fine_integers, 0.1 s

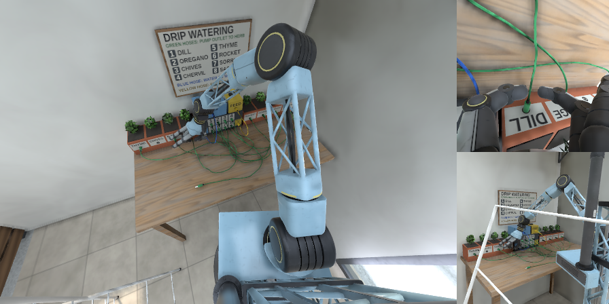R 652 411 865, -1 38 -93, -44 83 34, 16, tips 0 -21 158, 30 125 157, 0 19 160, -30 125 157. Base. Head -2 54. Camera 15 202 1605, 59 -2 -81, -3 -100 0
65171,41149,86497,-6877,29279,5768,1624,0,-2091,15769,3034,12490,15684,0,1864,16038,-3034,12461,15704,0,0,0,-277,9378

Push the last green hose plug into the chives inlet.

59976,39175,87867,-9795,28705,5405,1639,0,-2095,15799,3034,12479,15695,0,1869,16051,-3034,12456,15710,2,0,-1,-284,9378
